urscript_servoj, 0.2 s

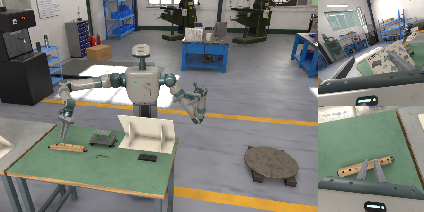R joints 73 79 -76 110 63 -77 67, 579 -575 959, 36 -23 -90, -55 -83 0, 23. L joints 6 34 46 142 -80 77 -18, 442 317 1184, 71 -70 -7, -71 -70 -13, 128. Torso joints 715. Base. Camera 2177 190 2002, -90 -2 -44, -2 100 -1
servoj([1.2794, 1.3870, -1.3330, 1.9201, 1.1008, -1.3522, 1.1616]) # right
rq_move(210) # right
servoj([0.1008, 0.5884, 0.8067, 2.4847, -1.4017, 1.3501, -0.3155]) # left
rq_move(0) # left
set_torso([0.715])
set_base([0.000, 0.000, 0.0000])

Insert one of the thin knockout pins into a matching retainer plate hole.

servoj([1.2574, 1.3848, -1.3433, 1.9188, 1.0840, -1.3277, 1.1746]) # right
rq_move(220) # right
set_base([0.000, 0.000, 0.0001])
